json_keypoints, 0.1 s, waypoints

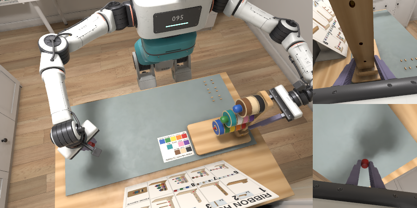R 502 -462 71, -20 -5 -98, 58 -81 -8, 25. L 578 175 120, 0 -82 -57, -100 0 0, 60. Base. Camera 779 -252 799, -47 12 -88, 25 97 -1
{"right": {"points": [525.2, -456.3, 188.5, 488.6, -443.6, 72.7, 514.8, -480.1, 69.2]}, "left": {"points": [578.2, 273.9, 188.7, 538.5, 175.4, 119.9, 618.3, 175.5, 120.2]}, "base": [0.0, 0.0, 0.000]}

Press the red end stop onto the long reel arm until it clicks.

{"right": {"points": [527.3, -369.1, 195.5, 517.4, -327.3, 83.0, 532.5, -339.7, 78.9]}, "left": {"points": [577.8, 272.4, 190.7, 543.1, 174.8, 120.9, 612.8, 174.8, 121.0]}}
